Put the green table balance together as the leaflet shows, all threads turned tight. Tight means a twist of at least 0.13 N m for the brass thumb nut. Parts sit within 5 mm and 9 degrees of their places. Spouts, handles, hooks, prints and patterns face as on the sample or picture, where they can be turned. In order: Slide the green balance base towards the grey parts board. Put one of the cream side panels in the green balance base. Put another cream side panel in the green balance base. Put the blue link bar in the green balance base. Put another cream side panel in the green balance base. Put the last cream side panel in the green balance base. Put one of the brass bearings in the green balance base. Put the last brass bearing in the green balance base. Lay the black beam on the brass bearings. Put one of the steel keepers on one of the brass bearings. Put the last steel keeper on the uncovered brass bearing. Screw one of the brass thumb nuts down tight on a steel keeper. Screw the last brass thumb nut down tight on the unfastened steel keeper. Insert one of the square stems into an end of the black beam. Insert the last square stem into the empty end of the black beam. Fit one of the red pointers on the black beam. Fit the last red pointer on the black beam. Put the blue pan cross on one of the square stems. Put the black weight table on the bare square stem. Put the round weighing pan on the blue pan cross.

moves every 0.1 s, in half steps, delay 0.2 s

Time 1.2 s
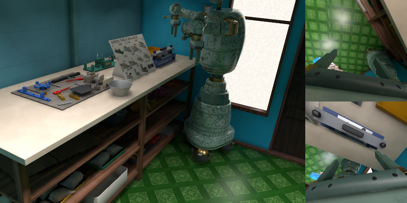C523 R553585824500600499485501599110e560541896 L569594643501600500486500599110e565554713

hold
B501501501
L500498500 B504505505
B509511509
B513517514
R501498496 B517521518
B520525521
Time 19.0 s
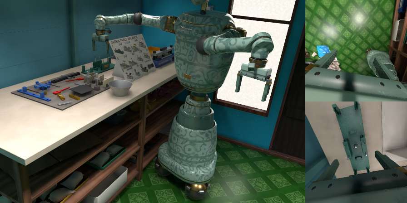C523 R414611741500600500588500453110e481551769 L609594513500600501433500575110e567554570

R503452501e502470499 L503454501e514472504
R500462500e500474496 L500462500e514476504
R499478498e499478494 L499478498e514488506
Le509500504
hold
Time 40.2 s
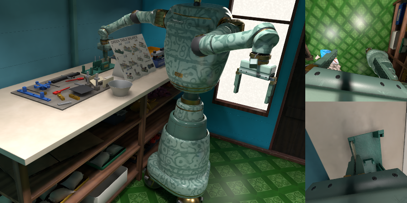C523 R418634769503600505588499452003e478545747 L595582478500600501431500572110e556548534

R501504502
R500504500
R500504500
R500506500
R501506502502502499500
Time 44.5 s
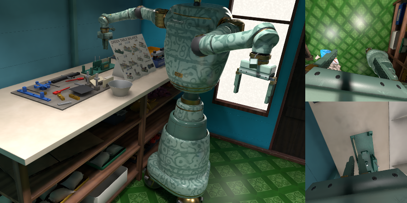C523 R418612768502600502588499452013e485538752 L595582478500600501431500572110e556548534

B506502498
B511504497
B516506496
R499498498 B520508495
B524509494
B527510493
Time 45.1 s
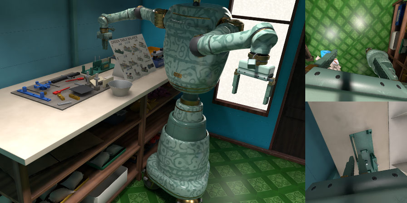C523 R418612767502600502587499451013e484538748 L593582475500600500431500573110e553548530

B529511492
B531511491
B532512491
B533513491
B532512492
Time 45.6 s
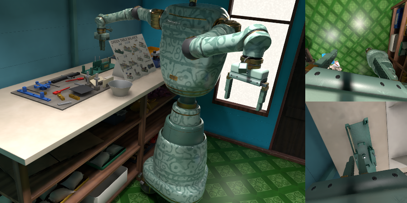C523 R414611757502600502586499449013e480538737 L582582461500600501433500574110e543548517

B532512492
B531511492
B528511492
B525509493
B522508494
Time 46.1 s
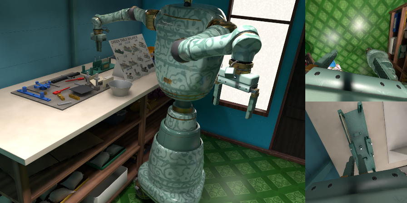C523 R409611745502600502584499446013e475538724 L567582443500600501436500577110e531548502

B518507495
B513505496
B509503497
hold
hold
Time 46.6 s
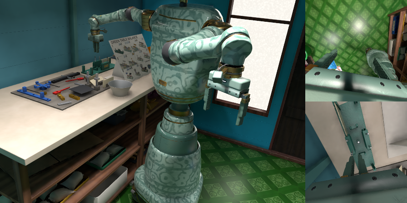C523 R406612738503600502583499444013e471538716 L558582434501600501437500578110e523548493

hold
hold
hold
R501498486500498500508
R505496469
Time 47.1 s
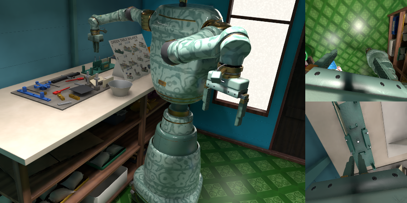C523 R406611738502600502583499444013e471538715 L557582432500600501437500578110e522548492

R509490441498496501500
R512486414498494501500
R514484390498490501500e531490509
R516484374498490501500e523496507
R518482366498490501500e514496503
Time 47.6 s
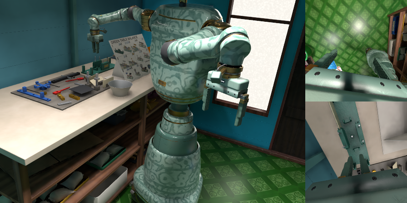C523 R407610726502600502585499447021e475535717 L557582432500600500437500578110e522548492

R518484366498488501500e497498499
R517498371497488499500e486504497
R515516377496490500500e472510491
R515542384497492499500e460516487
R514560394498492501500
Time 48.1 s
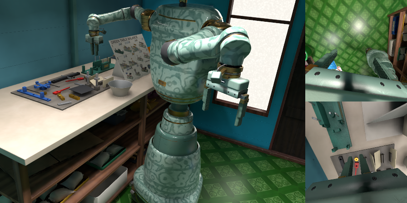C523 R412606693501600502590500455021e477535717 L557582432500600500437500578110e522548492

R512566407498492501500
R512564423498492501500
R508550444
R506532466498496501500
R502514485
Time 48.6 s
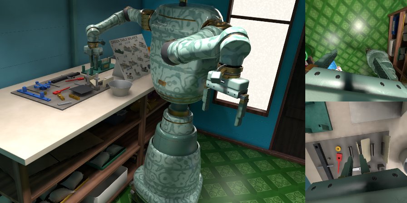C523 R416620667500600501592500462021e465538712 L557582432501600501437500578110e522548492

R501504495498500501500
hold
R501498502
R501498502500500500503
R499504503
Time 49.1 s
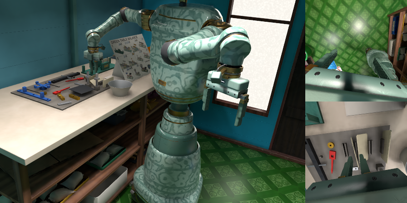C523 R416625662500600500593500463021e461539710 L557582432500600501437500578110e522548492

R495510503498500501500
R493520504496500500500
R492526507
R496530505
R499528503
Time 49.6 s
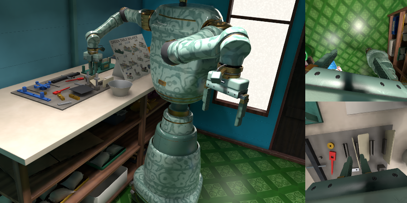C523 R415628663500600498593500463024e460539710 L557582432500600501437500578110e522548492

R500522500
R500514500
hold
hold
hold
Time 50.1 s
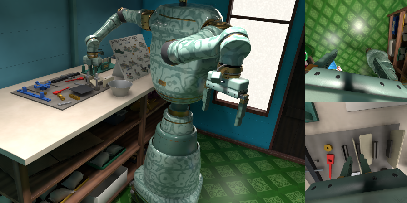C523 R415634663500600498593499463024e457540708 L557582432500600501437500578110e522548492

R500500500498500501476
hold
hold
hold
hold
hold
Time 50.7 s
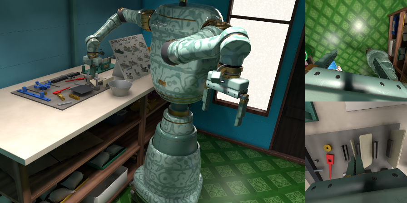C523 R415634663499600498593500463003e458540708 L557582432500600501437500578110e522548492

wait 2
Re493490497 Le498500501
hold
Re491484493 Le498500501
hold
R503500501e490484492 Le500500500
Re490484492
